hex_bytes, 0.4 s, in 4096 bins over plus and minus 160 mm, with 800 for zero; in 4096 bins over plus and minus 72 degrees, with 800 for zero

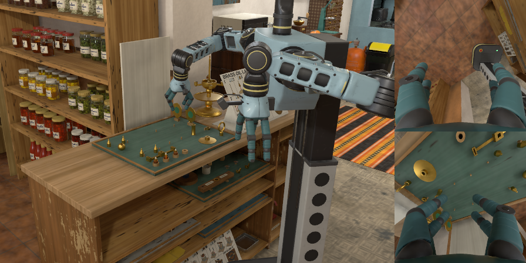R -73 562 1710, -8 97 24, -95 0 -31, 43, tips 19 -30 131, 19 30 131, -19 29 131, -19 -29 131. L 142 416 955, 0 100 0, -16 0 99, 112, tips 19 66 131, 19 -66 131, -19 -66 131, -19 66 131. Base. Camera 751, 1 37 93, 100 -1 0

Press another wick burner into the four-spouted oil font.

C3998E9BF8058158189CD8008008008008008008008008008008008008047FE802800800800000800800800800800800800800800800800800800800800
